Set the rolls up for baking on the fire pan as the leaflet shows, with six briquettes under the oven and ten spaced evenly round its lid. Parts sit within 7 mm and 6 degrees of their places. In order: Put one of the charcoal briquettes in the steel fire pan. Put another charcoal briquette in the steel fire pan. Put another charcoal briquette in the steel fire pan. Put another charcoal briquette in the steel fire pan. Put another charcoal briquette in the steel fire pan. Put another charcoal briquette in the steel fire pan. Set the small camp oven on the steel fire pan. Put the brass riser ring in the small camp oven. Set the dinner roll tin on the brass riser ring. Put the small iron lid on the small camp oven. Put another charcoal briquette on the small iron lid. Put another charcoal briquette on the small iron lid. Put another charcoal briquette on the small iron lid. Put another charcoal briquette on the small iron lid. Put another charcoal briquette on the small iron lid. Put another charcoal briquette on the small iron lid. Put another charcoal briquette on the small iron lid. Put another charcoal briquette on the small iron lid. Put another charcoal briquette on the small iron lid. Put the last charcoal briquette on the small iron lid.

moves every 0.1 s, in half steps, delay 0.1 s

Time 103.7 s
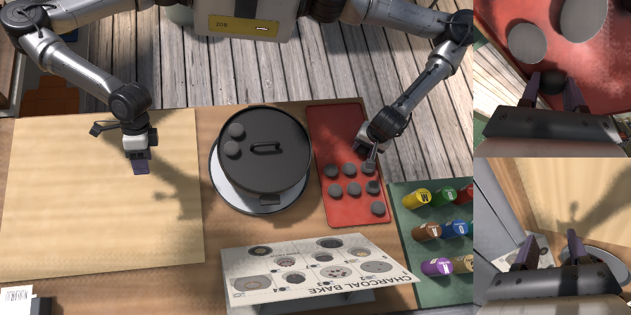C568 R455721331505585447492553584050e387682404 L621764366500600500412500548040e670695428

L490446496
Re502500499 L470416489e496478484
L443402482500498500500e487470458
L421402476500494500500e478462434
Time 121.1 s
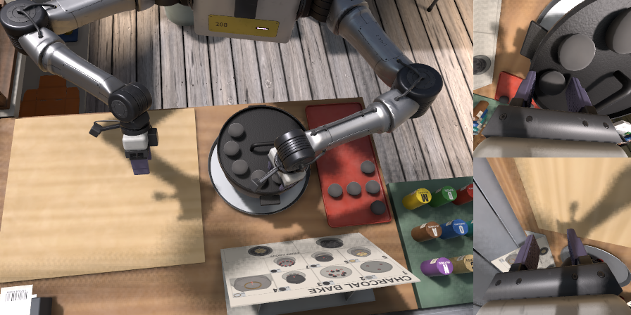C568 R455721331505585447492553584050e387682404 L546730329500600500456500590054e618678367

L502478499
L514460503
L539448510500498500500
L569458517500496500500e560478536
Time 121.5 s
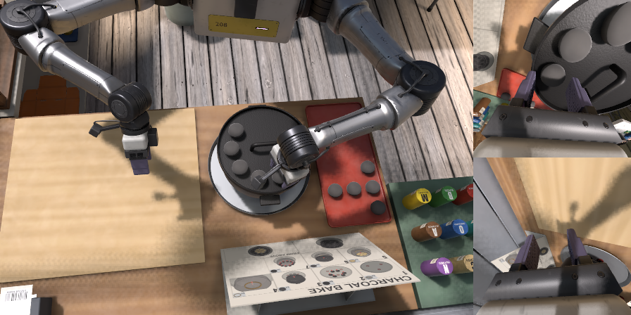C568 R455721331505585447492553584050e387682404 L548724329500600500456500590054e619676367

L598486525500492500500e586494552
L616516531500486500500e596512561
L619534532502482499500e596526567
L616542531502480499500e589530570
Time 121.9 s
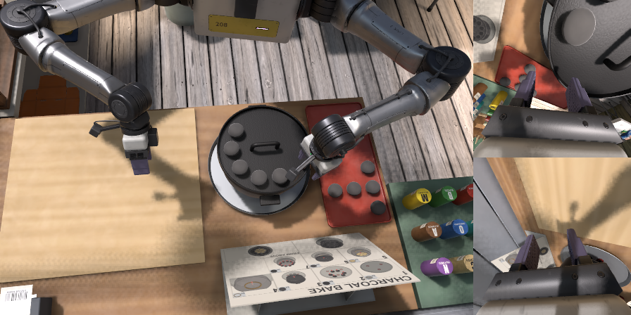C568 R455721331506585447492553584050e387682404 L569722335500600499449500586054e635675377

L615548529500478500500e582532575
L613550530500478500500
L614550532502480499500
L612550531500480500500
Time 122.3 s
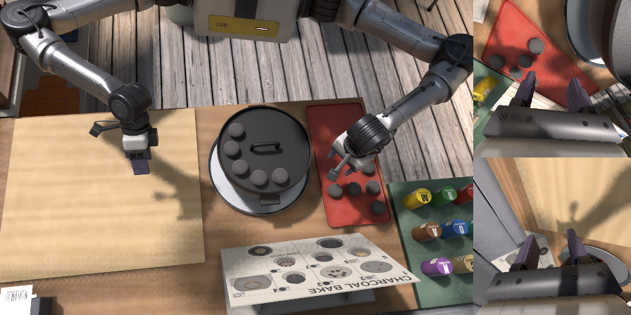C568 R455721331506585447492553584050e387682404 L593732341500600500437500577054e653681393

L611552529500478500500
L601554526500480500500
L584556522500482500500
L562554516499486498500
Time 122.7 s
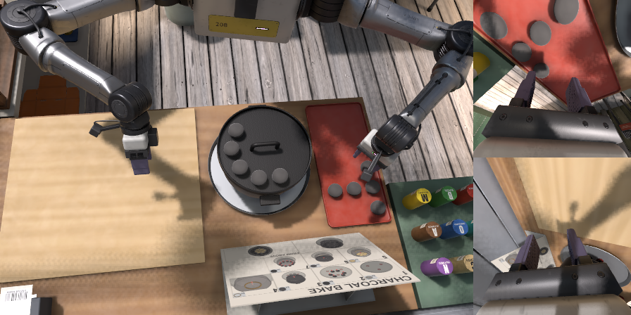C568 R455721331506585447492553584050e387682404 L615743348499600500426500567054e664689411

L543552511501492497500
L524542506500496500500
L512528502e500502504
L504516500e497498499
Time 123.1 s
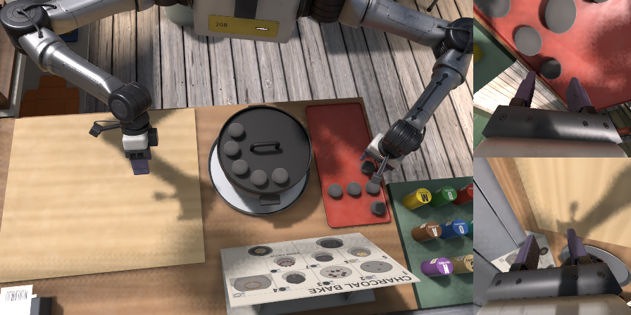C568 R455721331505585447492553584050e387682404 L623753350500600500422500563054e667692417

Le497496499
hold
hold
hold
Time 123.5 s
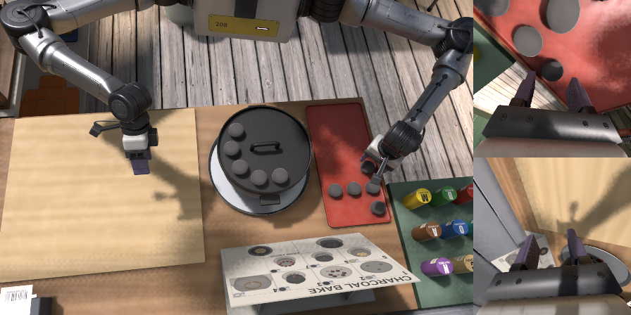C568 R455721331505585447492553584050e387682404 L623755350500600500422500563054e667692417

L498520501
L498540501
L498546501
L500536500
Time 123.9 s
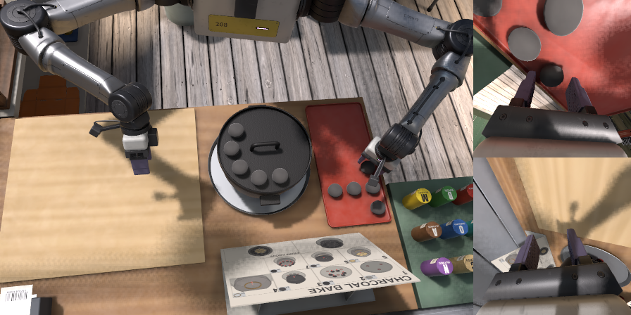C568 R455721331505585447492553584050e387682404 L623760350500600500422500563054e667693416

L502520499
L502508499
hold
hold
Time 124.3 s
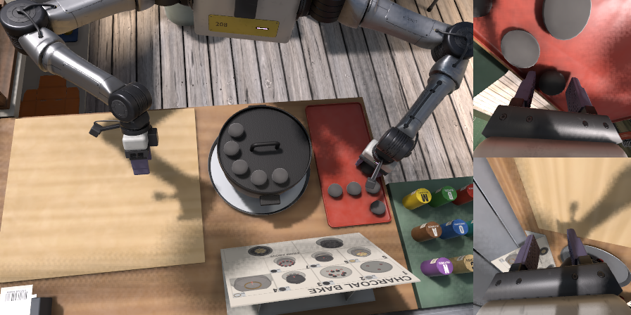C568 R455721331505585447492553584050e387682404 L623764350500600500422500563054e666694415

L500500500502500499460
L500500500502500499460
L500498500500500500460
hold
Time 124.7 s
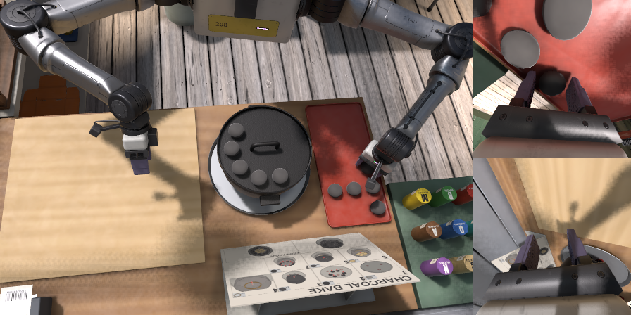C568 R455721331505585447492553584050e387682404 L623764350500600500422500563054e666694415

hold
L500500500500500500460
L500500500500500500490
L500500500500500500490
